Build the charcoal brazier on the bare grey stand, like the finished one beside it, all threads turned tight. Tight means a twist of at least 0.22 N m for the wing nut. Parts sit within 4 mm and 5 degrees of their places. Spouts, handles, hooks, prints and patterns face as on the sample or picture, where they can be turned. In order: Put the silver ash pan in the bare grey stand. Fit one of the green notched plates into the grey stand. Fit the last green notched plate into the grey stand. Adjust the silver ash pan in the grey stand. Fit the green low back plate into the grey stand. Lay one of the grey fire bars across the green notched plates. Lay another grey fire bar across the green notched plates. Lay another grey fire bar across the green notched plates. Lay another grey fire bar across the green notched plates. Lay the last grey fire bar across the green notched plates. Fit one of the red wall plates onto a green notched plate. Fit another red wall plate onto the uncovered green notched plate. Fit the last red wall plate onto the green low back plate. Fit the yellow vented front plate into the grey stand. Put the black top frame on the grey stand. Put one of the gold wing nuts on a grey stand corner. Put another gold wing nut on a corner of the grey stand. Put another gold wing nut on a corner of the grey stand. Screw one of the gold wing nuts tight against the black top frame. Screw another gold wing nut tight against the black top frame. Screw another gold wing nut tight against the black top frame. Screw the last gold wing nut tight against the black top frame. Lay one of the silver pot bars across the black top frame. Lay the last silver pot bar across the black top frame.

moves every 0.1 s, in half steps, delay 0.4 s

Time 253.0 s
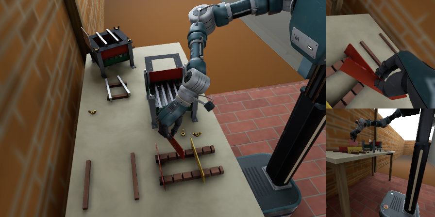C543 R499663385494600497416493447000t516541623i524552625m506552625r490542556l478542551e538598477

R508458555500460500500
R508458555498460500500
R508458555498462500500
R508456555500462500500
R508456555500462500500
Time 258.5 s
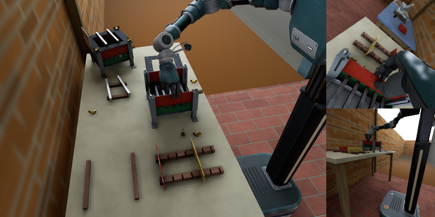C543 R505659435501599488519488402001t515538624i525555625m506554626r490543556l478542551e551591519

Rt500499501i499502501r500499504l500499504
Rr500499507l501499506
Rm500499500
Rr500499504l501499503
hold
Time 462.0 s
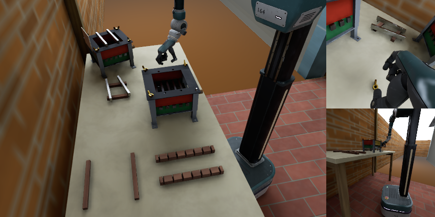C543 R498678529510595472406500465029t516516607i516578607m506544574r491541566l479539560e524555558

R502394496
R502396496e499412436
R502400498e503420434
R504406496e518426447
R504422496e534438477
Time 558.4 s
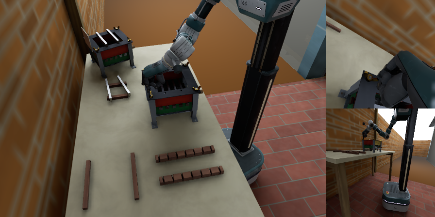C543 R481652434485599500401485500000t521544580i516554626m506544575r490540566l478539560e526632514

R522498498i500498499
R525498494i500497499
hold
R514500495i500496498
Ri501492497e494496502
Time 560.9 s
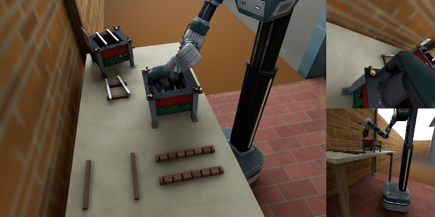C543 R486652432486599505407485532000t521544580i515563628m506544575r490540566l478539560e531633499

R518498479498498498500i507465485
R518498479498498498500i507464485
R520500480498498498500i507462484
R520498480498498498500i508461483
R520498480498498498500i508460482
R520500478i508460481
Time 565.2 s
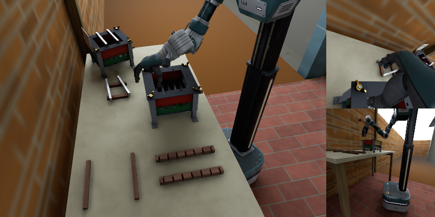C543 R479642436487599504406486531077t515502624i524594626m506596626r490540566l479539560e529632500

R433542559500480500500t500509500i500488500m500488500
R435548559500480500500t500508500i500488500m500488500
R437550559498480500500t500503500i500495500m500494500
R437552557498480500500t500502500i500494500m500496500
R437552557500480500500t500503499i499497499m500498499r500500499l500500499
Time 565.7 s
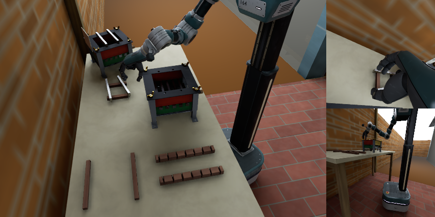C543 R458650454487599502401487510039t515522625i524577625m506575626r490540566l479539560e524631521

R437552557500482500500t500500499i500499500m500499500r500499500
R437554557500482500500t500501500i500499500e483474539
R437554557500480500500r500500501l501500500
R437552557500480500500
R440550553500482500500
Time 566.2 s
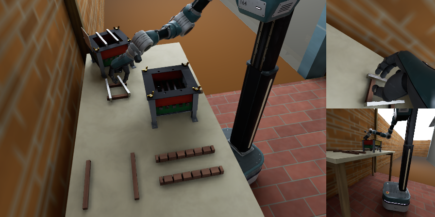C543 R440664470489599499401488491022t515529624i523566625m506565625r490540566l478539560e522626538

R446544548500484502500
R459534537500488502500
R474522526500492500500
R489508511500496500500
R500502504
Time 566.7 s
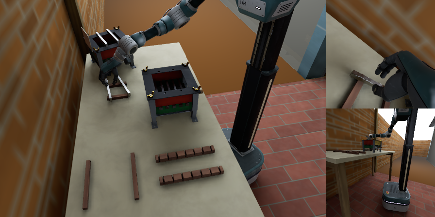C543 R423678485490599497404489475021t515529624i524565625m506566626r490540566l479539559e517620544

R504498498
hold
R502500498
R496504502
R490512501502502500500
R494522502
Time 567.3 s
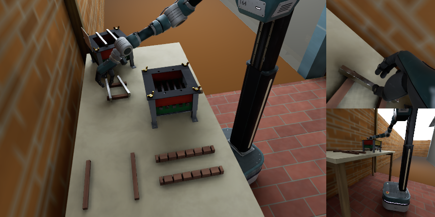C543 R417682490490599496405489470021t515529624i524565625m506566626r490540566l479539559e513617544

R502528500
R504528498t500499500
R504524500
R504524500
hold
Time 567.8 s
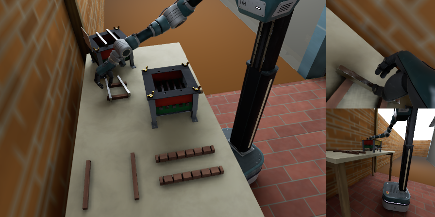C543 R416685491490599497405490470021t515529624i524565625m506566626r490540566l479539559e512617541

Rt501499501
hold
Rt501502500
hold
R504494500
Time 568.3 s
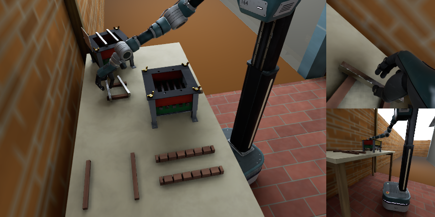C543 R416689491490599498405490470023t515527624i524565625m506566626r490540566l479539559e512618538

R504494500t500501500
R504494500
hold
hold
hold
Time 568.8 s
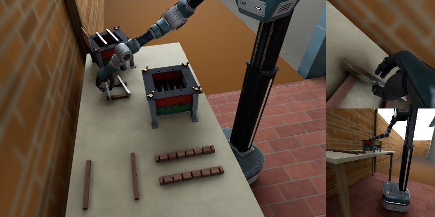C543 R416690491490599498405490470023t515528625i524565625m506566626r490540566l479539559e512619538

Rt500506500i500495500m500495500
hold
Rt500501500i500495500m500494500
Rt500499499i500495500m500494500
Ri500495500m500494500
Ri500495500m500494500
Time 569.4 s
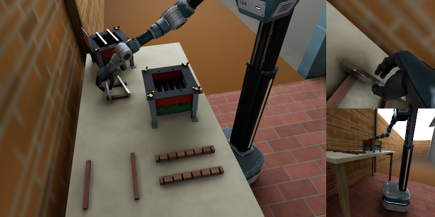C543 R416690491490599497405489470019t515529625i524563625m506563626r490540566l479539559e513618539

Ri500494500m500494500
Ri500494500m500498499
Rt500506499i499498499m500497498r500500499
Rt501513497i498497498m499495497r500500497l500501498
Rt502520494i498495496m499493496l501500497
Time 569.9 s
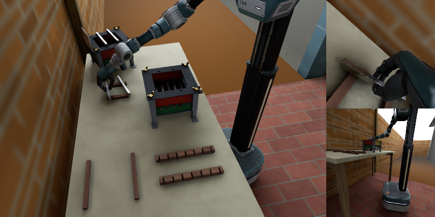C543 R416690491490599497405489470011t515529624i524555626m506555626r490540566l479539559e513618539

Rt502518495i498493497r500500497l501500497
Ri499492497m500491496r500500497l501500497
Rt501516495r500500497
Ri498491497r500500497l500500498
Rr500500497l500500498
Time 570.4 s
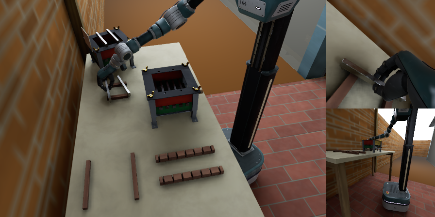C543 R416690491490599498405490470007t515531624i523554625m506554625r490540564l479539557e513618539

hold
Rr500501498l500501498
hold
R500500498
R500502498r500501498l500501499
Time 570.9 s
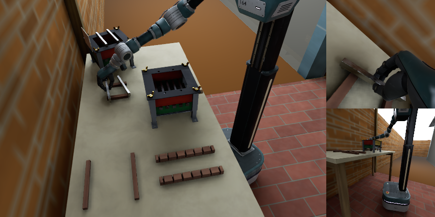C543 R416690491490599498405489470007t515532624i523554626m507553626r490540559l479539553e513618539

hold
hold
R506480498t501517495r499502499l500501499
R512458497
R533436487498502500500
R560426475
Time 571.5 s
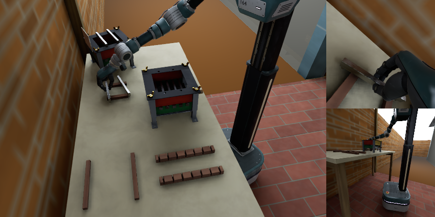C543 R416690491490599497405489470007t515531624i523553625m507553626r490541556l478541551e512618538

R579424466498502500500
R583426465498504500500e523498538
R583428463
R581428462500504498500
R583430463500504498500
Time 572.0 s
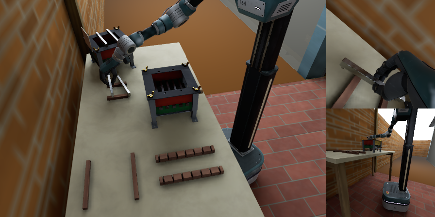C543 R424677487490599497405490471007t515531624i523553626m507553626r490543556l478542550e516618546

R583428463
R583428463498504500500
R583430463498504498500
R583432463498504498500
R585436461e496510478
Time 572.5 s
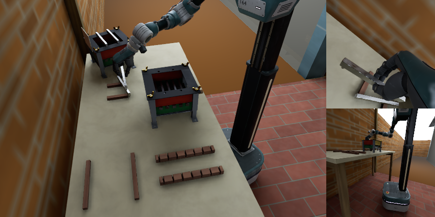C543 R446659477490599496404490475007t515531624i523553625m507553626r490543556l478542550e522619554

R592448459500504498500t501518494i499493497e498516470
R598466456500504498500e505524460
R598490456498504498500
R590510457
R571522468500502498500
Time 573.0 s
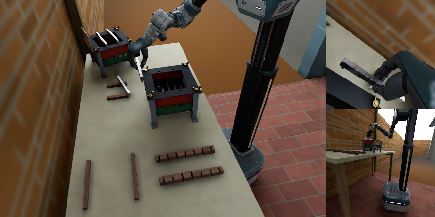C543 R468642468490599495403489478007t515531624i523553625m507553626r490543556l478542550e524622551

R550522478500502500500
R525512488
R510502495
R504498500500500498500
hold
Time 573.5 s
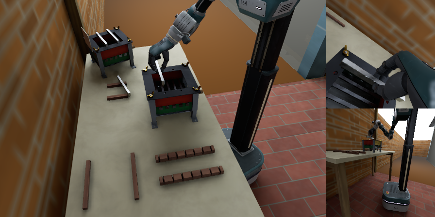C543 R489642458491599495402490481007t515531624i524553625m507553626r490543556l478542550e529629541

hold
R500498498502500498500
R498500496506500496500
R498502494508500497500
R498502494508500497500
